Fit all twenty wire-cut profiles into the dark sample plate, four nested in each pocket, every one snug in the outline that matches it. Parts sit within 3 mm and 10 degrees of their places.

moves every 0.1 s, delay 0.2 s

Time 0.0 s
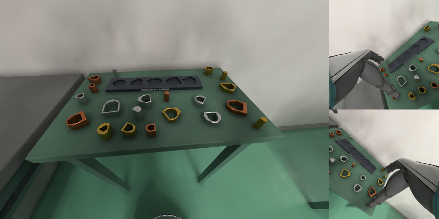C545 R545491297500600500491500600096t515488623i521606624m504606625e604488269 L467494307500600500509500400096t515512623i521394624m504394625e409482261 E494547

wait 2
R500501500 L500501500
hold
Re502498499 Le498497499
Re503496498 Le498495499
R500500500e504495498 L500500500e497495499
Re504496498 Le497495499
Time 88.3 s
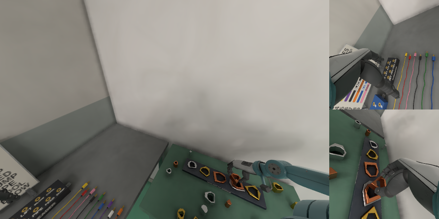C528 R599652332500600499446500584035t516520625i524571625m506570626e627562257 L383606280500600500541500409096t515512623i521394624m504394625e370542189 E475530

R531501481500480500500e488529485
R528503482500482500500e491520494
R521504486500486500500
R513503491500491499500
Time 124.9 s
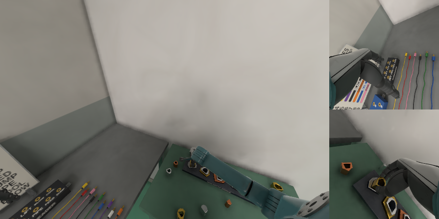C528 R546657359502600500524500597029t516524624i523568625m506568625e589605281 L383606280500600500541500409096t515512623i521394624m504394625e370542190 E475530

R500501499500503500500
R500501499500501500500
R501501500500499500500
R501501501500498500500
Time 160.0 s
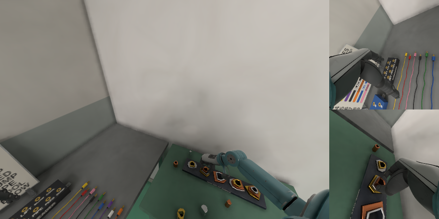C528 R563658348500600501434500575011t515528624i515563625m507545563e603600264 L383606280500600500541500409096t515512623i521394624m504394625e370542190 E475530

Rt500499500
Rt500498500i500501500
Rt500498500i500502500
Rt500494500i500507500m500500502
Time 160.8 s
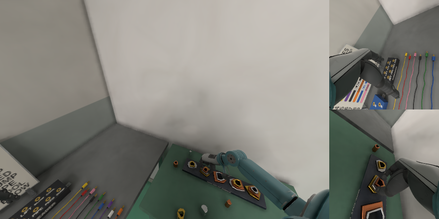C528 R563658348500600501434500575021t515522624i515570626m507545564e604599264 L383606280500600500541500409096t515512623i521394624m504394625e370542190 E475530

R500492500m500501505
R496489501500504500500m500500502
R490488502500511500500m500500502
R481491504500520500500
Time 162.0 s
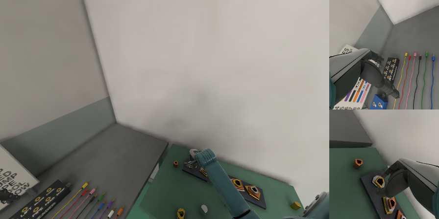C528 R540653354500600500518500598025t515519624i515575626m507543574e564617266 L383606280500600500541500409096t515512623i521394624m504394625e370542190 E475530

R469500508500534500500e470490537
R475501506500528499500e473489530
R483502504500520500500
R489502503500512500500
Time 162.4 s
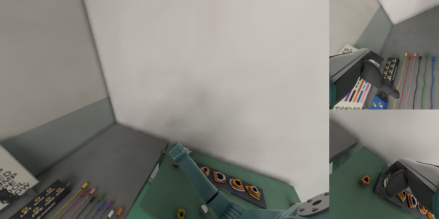C528 R527653357500600500561500579025t515519624i515575626m507543574e554615278 L383606280500600500541500409096t515512623i521394624m504394625e370542190 E475530

R494502501500507500500
R497501501
R499501500
hold
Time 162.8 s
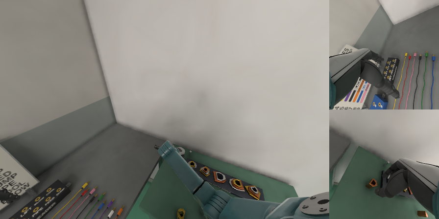C528 R522654359500600500577500564025t515519624i515575626m507543574e546612284 L383606280500600500541500409096t515512623i521394624m504394625e370542190 E475530

hold
hold
R498507504t500505500i500494500
R495514506500501500500
R495517505t500505500i500493500
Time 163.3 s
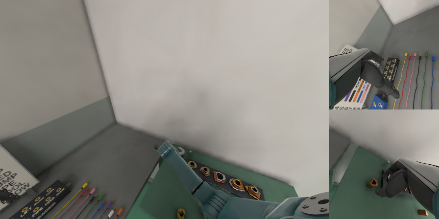C528 R522654359500600500577500564025t515519624i515575626m507543574e546612283 L383606280500600500541500409096t515512623i521394624m504394625e370542190 E475530

R498515503t500504500i500493499
R500509501t500504500i500493499
R500503500t500504500i500494500
Rt500504500i500498500
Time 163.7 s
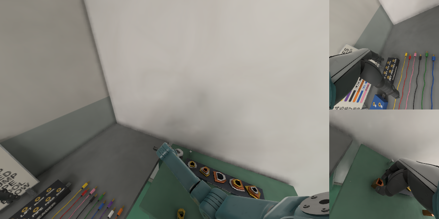C528 R520660361501600500578500563015t515525624i515567626m507543574e543612285 L383606280500600500541500409096t515512623i521394624m504394625e370542190 E475530

Rt500502500
Rt500507498i501492497m500500498
Rt501512496i502486495m500500497
Rt501514496i502485495m500500497
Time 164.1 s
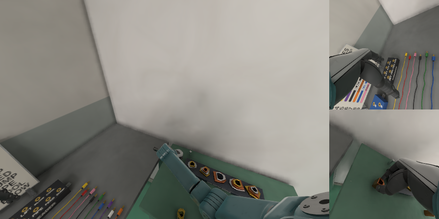C528 R520661361500600500578500563011t515528625i515564626m507543574e543612285 L383606280500600500541500409096t515512623i521394624m504394625e370542190 E475530

Rt501515496m500500497
Ri502486496m500500497
Rm500500497
Rm500500497
hold
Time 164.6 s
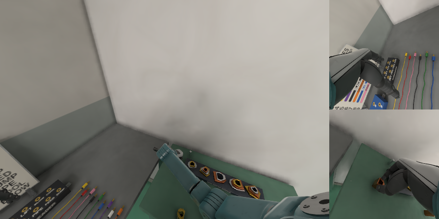C528 R520661361500600500578500563009t515529624i515562625m507543570e543612285 L383606280500600500541500409096t515512623i521394624m504394625e370542190 E475530

R500499500m500500497
R500494500500499500500
R501488500500497500500m500500497
R504481500500491500500e517502501
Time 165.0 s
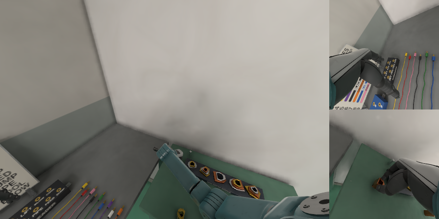C528 R520661361500600500578500563009t515529624i515562625m507544566e543612285 L383606280500600500541500409096t515512623i521394624m504394625e370542190 E475530

R507476500500483500500e532501503
R511479499500473500500m500501498
R514485499500465500500
R515492498500461500500
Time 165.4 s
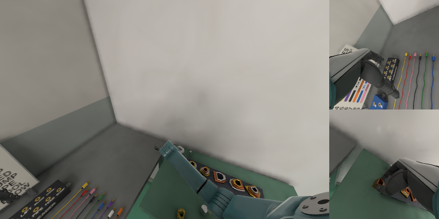C528 R523652361500600500560500580009t515529624i515562625m507544564e555613284 L383606280500600500541500409096t515512623i521394624m504394625e370542190 E475530

R516496499500460500500
R516499499499459500500
R516500500499459501500
R516500500500459501500
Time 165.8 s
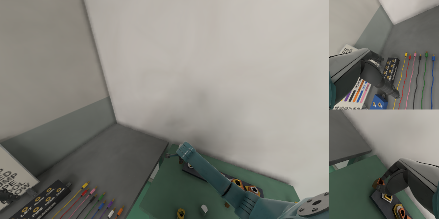C528 R529650360501600500507500600010t515529624i515562625m507545562e577610282 L383606280500600500541500409096t515512623i521394624m504394625e370542190 E475530

R517500499500459501500
R517500499500459501500
R517500500500459501500
R517499500499459500500
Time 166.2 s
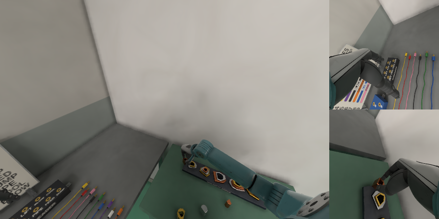C528 R535650359501600500456500590010t515529624i515562625m507545562e593601283 L383606280500600500541500409096t515512623i521394624m504394625e370542190 E475530

R518499501500460500500e511475518
R516499502500464501500
R513499501500468501500
R509499500500475501500
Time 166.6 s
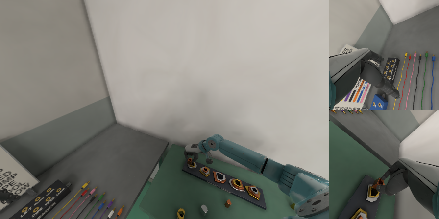C528 R542650358501600500413500550010t515529624i515562625m507545562e603587290 L383606280500600500541500409096t515512623i521394624m504394625e370542190 E475530

R506499500500482501500
R504500500500489500500
R503500500500494499500
hold
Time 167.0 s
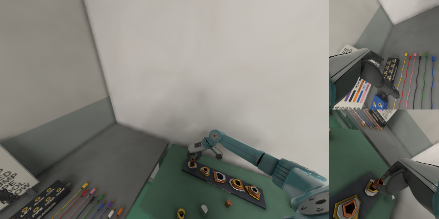C528 R545650358499600501402499518010t515529624i515562625m507545562e600586295 L383606280500600500541500409096t515512623i521394624m504394625e370542190 E475530

hold
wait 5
R500503500500500501500
R500507500
R500508500499500501500
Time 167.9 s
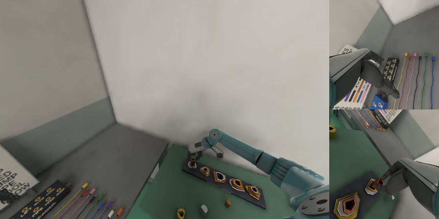C528 R546650358500600501401499516010t515529624i515562625m507545562e600586295 L383606280500600500541500409096t515512623i521394624m504394625e370542190 E475530

R500506501
R499503501500498500500
hold
R499500499500501500500
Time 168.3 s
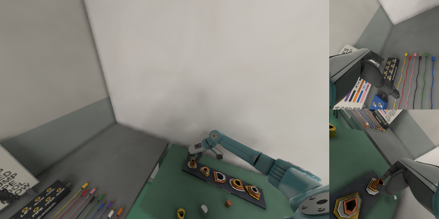C528 R545653359498600500401498516010t515529624i515562625m507545562e598588296 L383606280500600500541500409096t515512623i521394624m504394625e370542190 E475530

R500501499500504500500
R501501499500502500500
R501501500500499500500t503515496
R500501501500497500500
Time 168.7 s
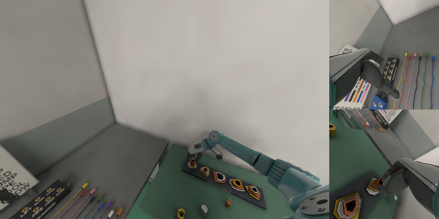C528 R545653358498600500401498517010t515529624i515562625m507545562e599588295 L383606280500600500541500409096t515512623i521394624m504394625e370542190 E475530

R500501501500497500500
R500501500500499500500
R500501500500502500500
hold
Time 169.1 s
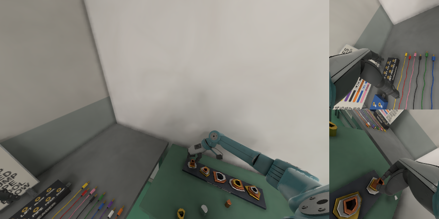C528 R545654359498600500401498514010t516529624i515562625m507545562e598588296 L383606280500600500541500409096t515512623i521394624m504394625e370542190 E475530

hold
hold
hold
R500503500
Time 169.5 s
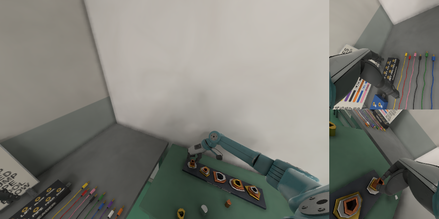C528 R545654359498600500401498516010t516529624i515562625m507545562e598588295 L383606280500600500541500409096t515512623i521394624m504394625e370542190 E475530

R500507500
R500509500
R500509500t500514496
R500507500
